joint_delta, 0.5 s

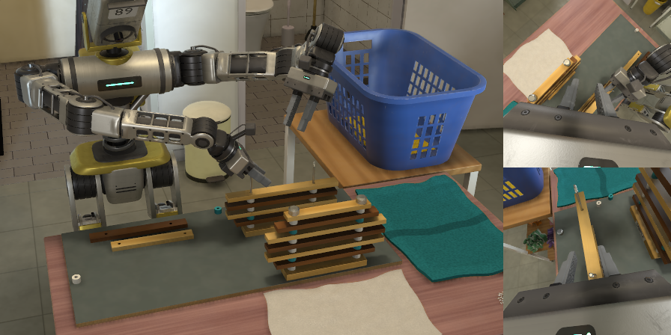R joints 94 -17 -99 55 -61 41 -28, 440 300 172, 1 72 -70, 100 -2 0, 40. L joints 103 52 -67 60 -75 101 -43, 540 344 363, 27 -46 -85, -86 -51 0, 31. Torso joints 438. Base. Camera 1993 -218 1112, -83 26 -49, 30 95 1

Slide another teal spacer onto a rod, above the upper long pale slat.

R623538497629498477655493 L408599500569495380531500 B500500500
